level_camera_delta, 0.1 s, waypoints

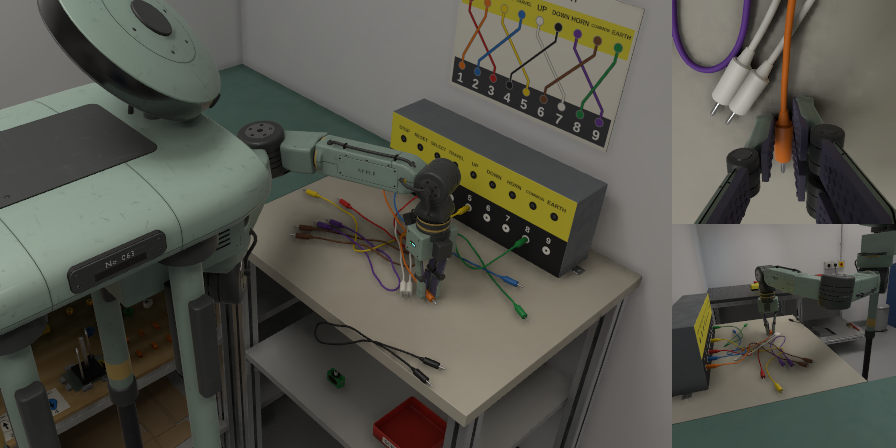R 211 979 1176, 2 100 -3, 88 0 47, 12. Base. Camera 997, 2 58 82, 100 -3 0

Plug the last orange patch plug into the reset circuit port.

R498467514500490500488 B500500500
